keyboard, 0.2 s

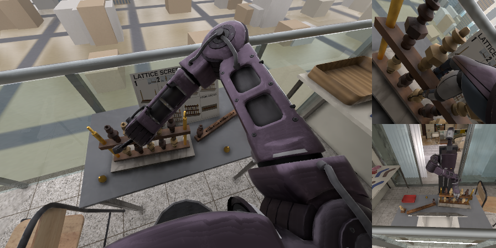R -168 464 267, 1 100 1, -47 -1 88, 32, tips 13 21 106, 18 63 107, 3 69 105, -12 54 105, -24 62 92. Base. Head -15 54. Camera 624, 0 81 58, 100 0 0

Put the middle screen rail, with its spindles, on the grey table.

> r11 x15
